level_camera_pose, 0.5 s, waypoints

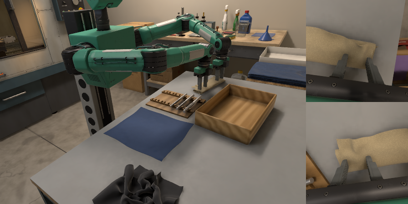R 256 483 1050, 0 100 0, 76 0 65, 40. L 386 484 1165, 0 100 -1, 76 1 65, 40. Base. Camera 514, -3 48 88, 100 6 0
R564621513500600500576500565040 L597621541500600499576501565040 B500500500

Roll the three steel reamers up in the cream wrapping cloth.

R568621508499600499576501565040 L600621537500600499576500565040
